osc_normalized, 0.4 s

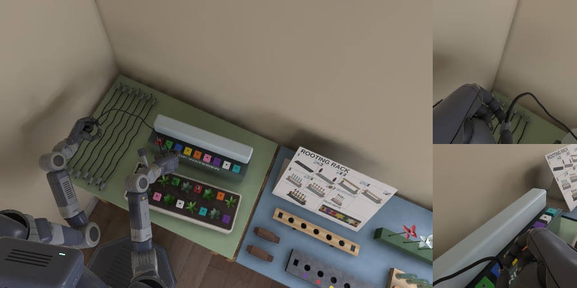R 578 -4 199, 63 36 -69, 50 -87 0, 2, tips 18 33 107, 19 56 109, 6 45 63, -10 43 56, -22 42 51. L 534 267 252, 61 -54 -59, -69 -72 -6, 3, tips 18 -34 107, 19 -57 109, 7 -45 62, -10 -43 56, -22 -42 51. Base. Camera 200 -272 1477, 36 7 -93, 40 -91 8

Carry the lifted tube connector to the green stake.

[0.061, 0.037, -0.130, 0.000, 0.000, 0.000, 1.00, 0.000, 0.000, 0.000, 0.000, 0.000, 0.000, 0.000, 0.000, 0.000, 0.000, 0.000, 0.000, 0.000, 0.000, 0.000, -0.105, 0.108, -0.053, -0.033, 0.080, 0.103, 1.00, 0.000, 0.000, 0.000, 0.000, 0.000, 0.000, 0.000, 0.000, 0.000, 0.000, 0.000, 0.000, 0.000, 0.000, 0.000, 0.000, 0.000, 0.000]
